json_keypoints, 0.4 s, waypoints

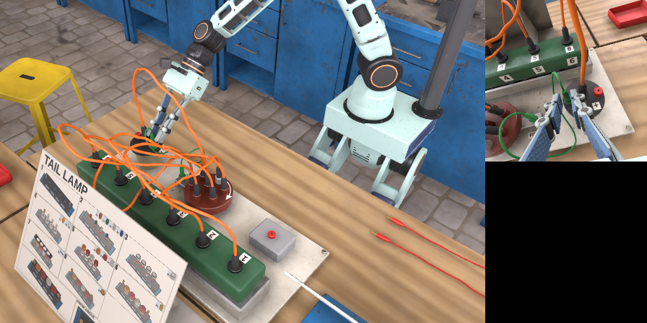R 562 -331 127, 71 -1 -70, 0 -100 2, 18. Base. Camera 1144 438 905, -57 -47 -68, -65 76 2
{"arm": {"points": [477.0, -330.0, 211.7, 562.4, -312.5, 127.1, 562.4, -350.2, 127.8]}, "base": [0.0, 0.0, 0.000]}

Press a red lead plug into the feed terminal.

{"arm": {"points": [454.0, -319.9, 237.2, 536.7, -300.3, 150.4, 537.7, -338.0, 151.1]}, "base": [-0.1, 0.0, 0.000]}
